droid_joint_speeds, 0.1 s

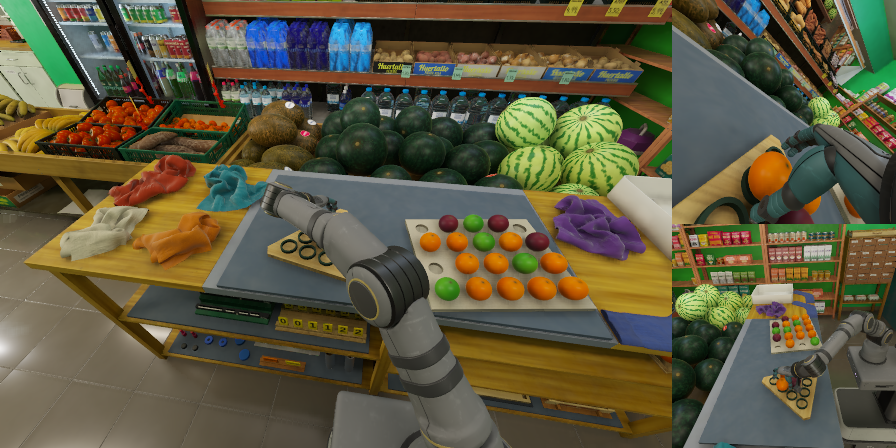R joints -36 46 13 59 -60 73 95, 566 290 69, 17 -11 -98, 83 -53 21, 73, tips 12 -4 104, 18 81 106, 3 81 106. Torso joints 381. Base. Camera 22 171 577, 72 10 -69, 14 -99 0

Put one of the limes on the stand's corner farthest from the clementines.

[0.26, -0.70, 0.06, 0.75, 0.19, -0.12, -0.08, 0.08, 0.000, 0.000, 0.000, 0.000, 0.000, 0.000, 0.000, 0.000, 0.000, 0.000, 0.000, 0.000, 0.00]
